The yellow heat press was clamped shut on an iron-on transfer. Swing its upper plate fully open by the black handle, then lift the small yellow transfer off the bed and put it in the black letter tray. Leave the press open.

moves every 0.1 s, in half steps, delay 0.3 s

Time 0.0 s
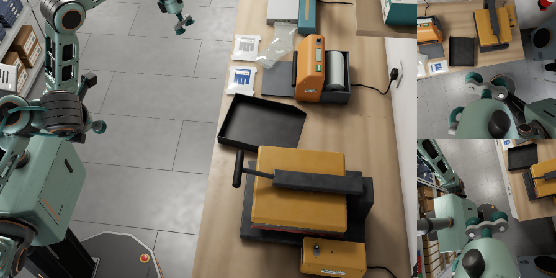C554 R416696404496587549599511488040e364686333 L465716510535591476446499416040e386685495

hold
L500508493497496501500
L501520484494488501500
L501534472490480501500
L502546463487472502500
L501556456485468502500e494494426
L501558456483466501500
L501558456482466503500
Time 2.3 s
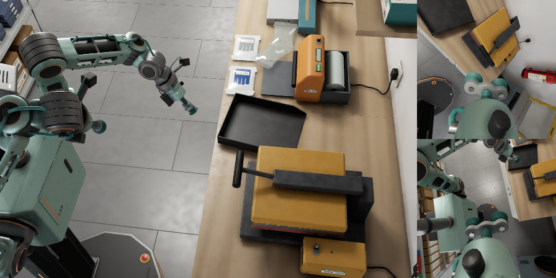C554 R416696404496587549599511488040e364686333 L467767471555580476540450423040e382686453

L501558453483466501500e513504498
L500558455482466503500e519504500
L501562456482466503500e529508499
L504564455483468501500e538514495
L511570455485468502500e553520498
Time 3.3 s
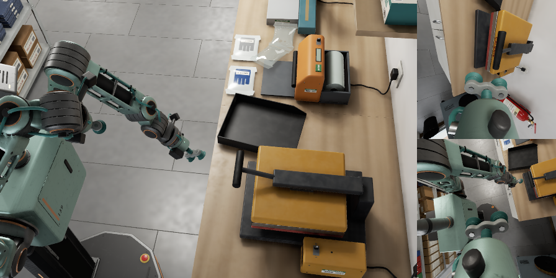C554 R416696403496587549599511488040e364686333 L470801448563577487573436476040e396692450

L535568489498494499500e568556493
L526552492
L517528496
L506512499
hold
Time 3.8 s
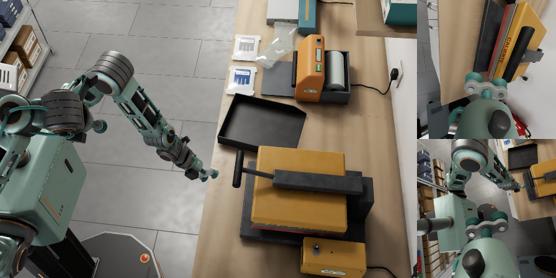C554 R417696404496587549599512488040e364686333 L479822443563577489576436487040e420706454

hold
L503502499
L518518497
L534536495
L546550493498498499500
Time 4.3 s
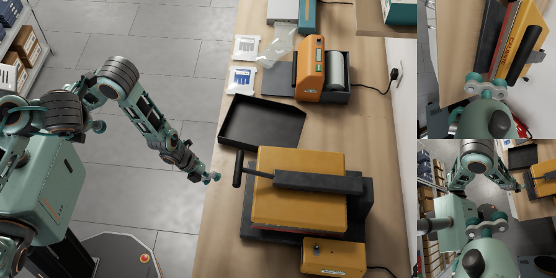C554 R416696404496587549599511488040e364686333 L481824442563577489576436487040e423709453

L553556495
L555552494
L555538494
L549510493
L542482493
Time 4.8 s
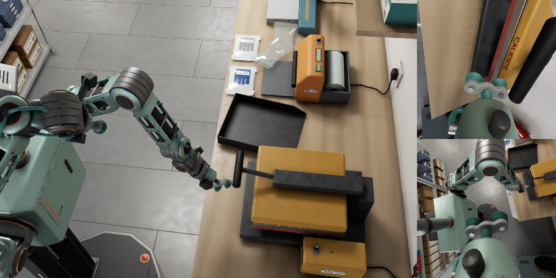C554 R417696404496587549599512488040e364686333 L493836441564577489576436488040e433722452

L531468496
L523464498499500497500
L515464498500500496500
L511456497500500493500
L518430497498500487500
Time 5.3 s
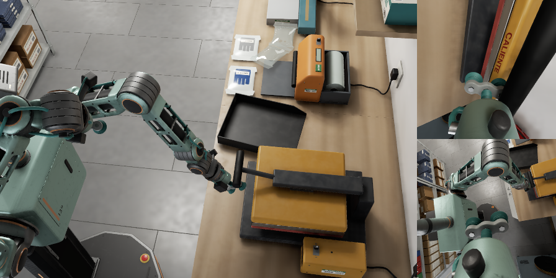C554 R416696403496587549599511488040e364686333 L502834439564576490575435488040e435724452

L529400495497500482500
L542372493497500479500
L549374493498500480500
L552384492497500482500
L559386492497500482500e469464516
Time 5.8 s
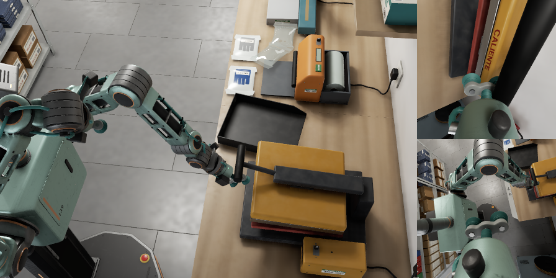C554 R416696404496587549599511488040e364686334 L506820439571569488568428489040e430717452

L562388491497500482500e476472516
R500500500 L565390491498500480500e482480510
L568392488497500479500
L576396488495500481500
L580400488497500482500
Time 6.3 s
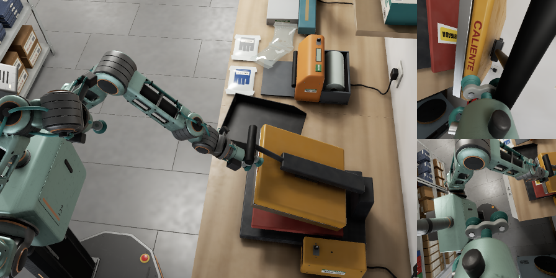C554 R416696404496587549599512488040e364686333 L518792437582556487555417491040e422707455

L583402488497500482500
L586406487497500482500
L589410485497500482500
L593416487498500480500
L594420485497500482500
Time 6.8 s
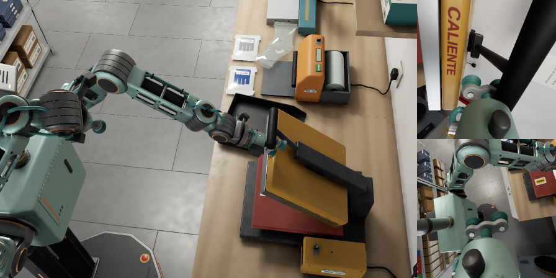C554 R416696404496587549599511488040e364686333 L536767434591540485539408494040e422707456

L590432487496498483500
L581446487497498486500
L557464491499500490500
L537480493
L521490497
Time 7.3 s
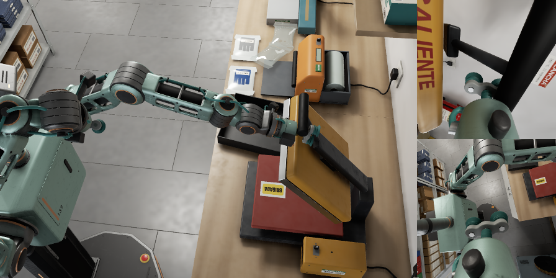C554 R416696404496587549599511488040e364686333 L559747430596523485522403497040e434721455

hold
hold
hold
L495508481
L486512458
L479510431
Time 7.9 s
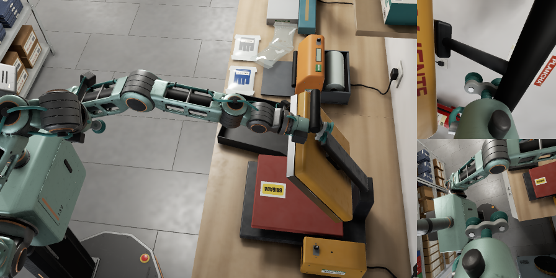C554 R416696404496587549599511488040e364686333 L563744429597520484520402497040e437726455

L470496420
L440478444501500503500e457452474
L412462483501500506500
L393462514501500510500
L387482527502500515500
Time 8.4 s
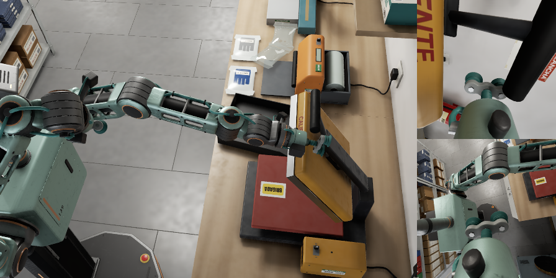C554 R417696404496587549599512488040e364686333 L559746417597521484521402497040e434725448

L399516534504500524500
L414552536504500531500
L432580538504500535500
L443596540505500538500
L447600540505502538500e502490532
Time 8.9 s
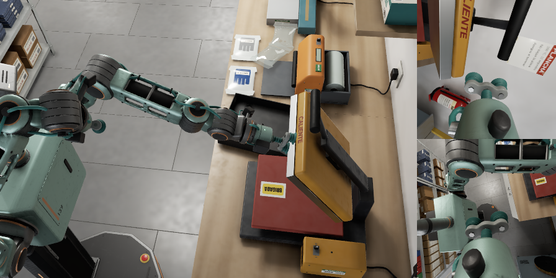C554 R416696404496587549599511488040e364686333 L534741419594531485530405495040e414702449

L450600539504502535500e509496531
L455602538503500533500e516504527
L462606538504500531500
L472608534504500531500
L480610532504500528500
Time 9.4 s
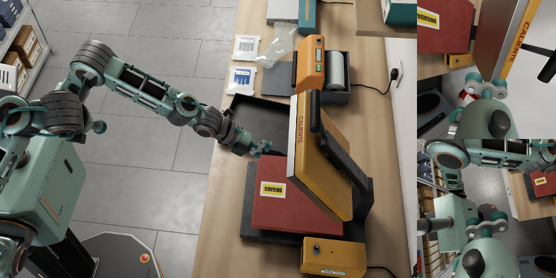C554 R417696404496587549599512488040e364686333 L519764429580558486558419491040e410697456

L487612532503500525500
L494612532504500524500
L501612529503500521500
L506612528503500518500
L509612527501500517500
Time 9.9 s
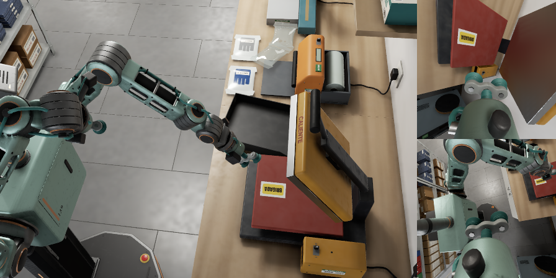C554 R416696403496587549599511488040e364686333 L512792438563577489576436488040e420704460

L512610526503500518500
L516608524503500521500
L520600517505500526500
L523580509505500529500
L524560503506500532500
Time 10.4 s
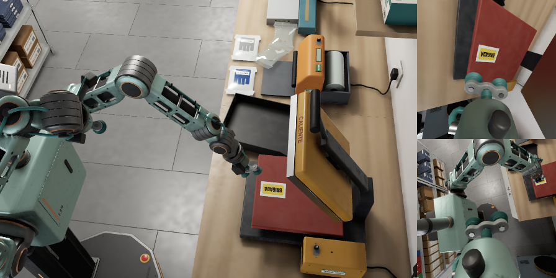C554 R416696403496587549599511488040e364686333 L514822446548587491586451487040e435720462

L524546499506500532500
L524538496504500531500
L519530495505500526500
L515522498503500521500
L508514498
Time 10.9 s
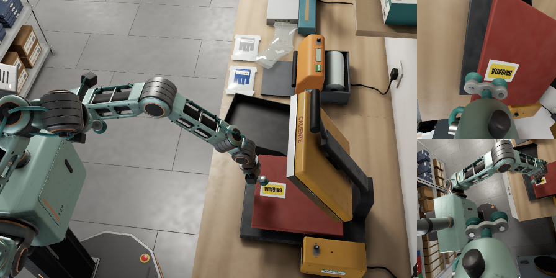C554 R416696404496587549599511488040e364686333 L520841448524597496596476484040e446742462

hold
hold
hold
hold
hold
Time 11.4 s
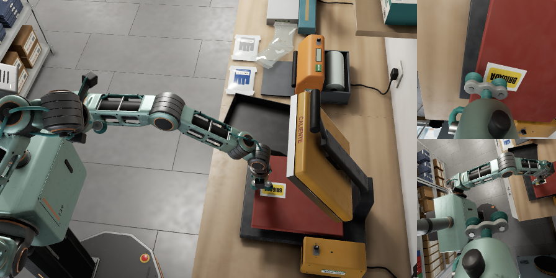C554 R417696404496587549599512488040e364686333 L524847447509600498598491484040e449756461

L501516503
L498530503
L498536503
L499530502
L499520502
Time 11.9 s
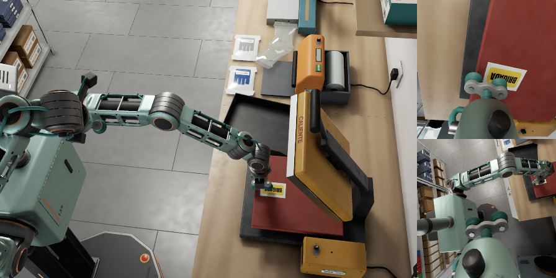C554 R416696404496587549599511488040e364686333 L524849447509600498598491484040e450758461

hold
hold
L499502502499500502460
hold
hold
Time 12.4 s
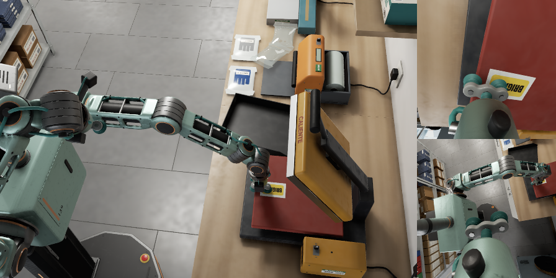C554 R416696404496587549599511488040e364686333 L524854447509600498598491484040e450761461

hold
L500502500
hold
hold
hold
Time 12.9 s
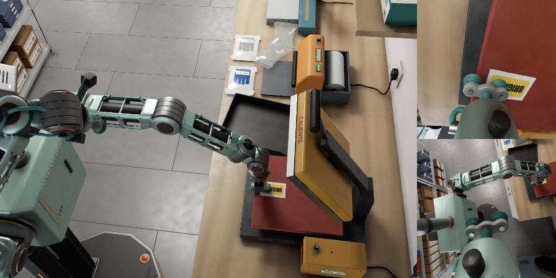C554 R416696403496587549599511488040e364686333 L523853447509600498598491484000e450761461

L500500500
L500486500
L499468502501500498500
L494452501498500492500
L487448502497500486500
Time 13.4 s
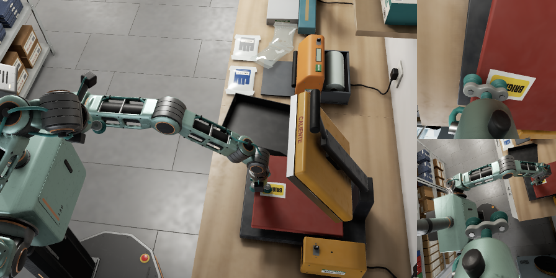C554 R416696404496587549599511488040e364686333 L523853448509600498598491484000e450761461

L486456500497498486500
L487470502499498490500e488452509
L494486501e493476507
hold
hold
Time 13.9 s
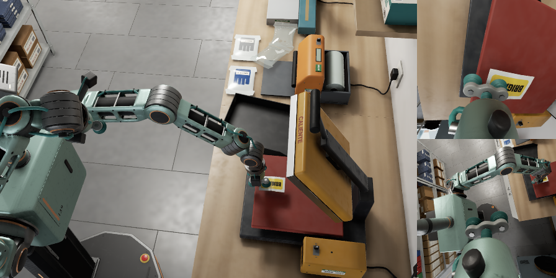C554 R416696404496587549599511488040e364686333 L522843448518598496597482485000e448747462

L500500500
L498498503500502500500
L494498525501502494500
L490498550505502484500
L484496579508504476500
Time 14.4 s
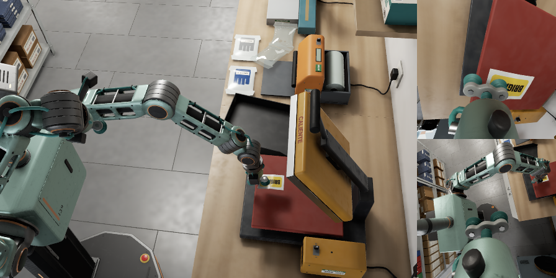C554 R417696404496587549599512488040e364686333 L521842448520598496597480485000e447744462

L479494598509506470500
L478496608508506468500
L479500609509504470500
L482506609509504477500
L483514607507504485500
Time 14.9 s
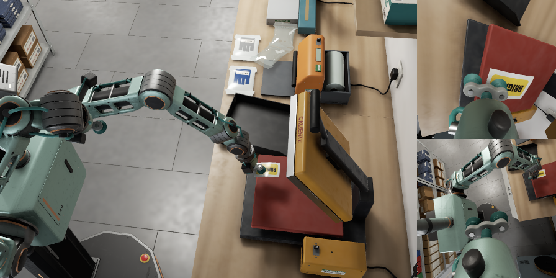C554 R416696403496587549599512488040e364686333 L518841463536593499591464481000e445735467

L486522606504506493500e504512570
L486530606502506501500
L490538604501504510500
L491544602499504516500
L491548598499504521500
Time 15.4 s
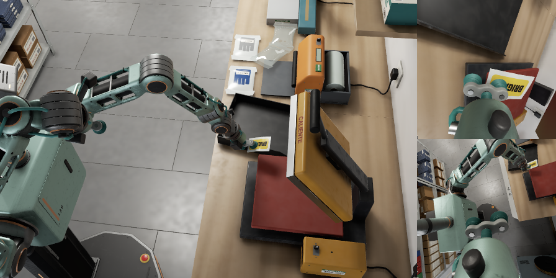C554 R416696403496587549599512488040e364686333 L514843491553585503582449474000e444733481

L492552596499504525500
L496556589498504527500
L500558580498504529500
L506558555498504529500
L510554530498506529500
